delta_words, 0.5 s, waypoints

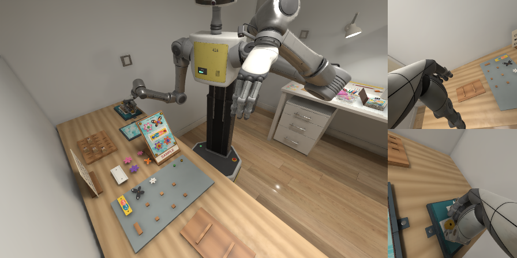R -512 660 1075, -1 100 2, -99 -1 17, 32, tips 15 27 134, 26 75 135, 7 75 135, -11 43 71. L 136 239 412, 0 100 1, 53 0 85, 104, tips 9 10 133, 25 -112 135, 7 -113 135, -11 -113 131. Base. Camera 712, -3 63 78, 100 4 0

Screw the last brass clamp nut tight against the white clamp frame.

R right 2 down 1 away 2 tipnear 1 ccw 64 tipright 1t500500500i500501500m500500500r500500500 L left 1 up 1 away 2 tipaway 0 B500500500
